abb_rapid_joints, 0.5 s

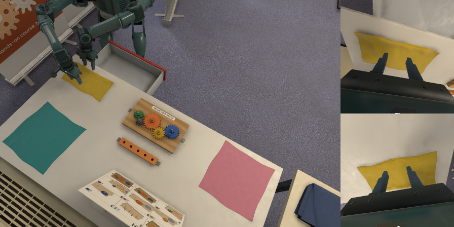R joints 104 23 -108 53 -72 88 61, 610 -205 885, 0 1 -100, -55 -83 -1, 50. L joints 107 -11 -105 59 -72 73 -146, 511 -140 885, 17 -12 -98, 55 84 -1, 50. Torso joints 255. Base. Camera 1345 231 1955, -42 8 -90, 6 100 6
T_ROB_R: MoveAbsJ [104.2,22.6,-107.9,52.9,-71.8,88.0,61.5], vmax, fine, tool0;
T_ROB_R: g_MoveTo 49.9;
T_ROB_L: MoveAbsJ [107.1,-11.0,-105.2,58.8,-72.2,73.4,-145.7], vmax, fine, tool0;
T_ROB_L: g_MoveTo 49.8;
Set_torso [255.0];
Set_base [0.0,0.0,0.0];

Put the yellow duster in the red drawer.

T_ROB_R: MoveAbsJ [100.3,22.8,-108.4,55.3,-72.9,83.7,63.5], vmax, fine, tool0;
T_ROB_L: MoveAbsJ [103.1,-9.9,-107.9,60.8,-75.8,67.8,-144.4], vmax, fine, tool0;
Set_base [0.3,0.1,0.0];
